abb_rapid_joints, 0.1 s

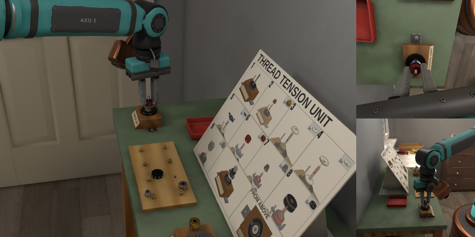R joints -48 8 95 0 77 -74, 508 502 72, 0 0 -100, -84 -54 0, 21. Camera 664 -533 616, -6 86 -50, 100 8 2
MoveAbsJ [-48.3,7.7,94.8,0.0,77.3,-74.3], vmax, fine, tool0;
g_MoveTo 21.2;

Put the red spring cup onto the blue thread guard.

MoveAbsJ [-48.3,7.8,95.1,0.0,77.0,-74.2], vmax, fine, tool0;
g_MoveTo 17.2;
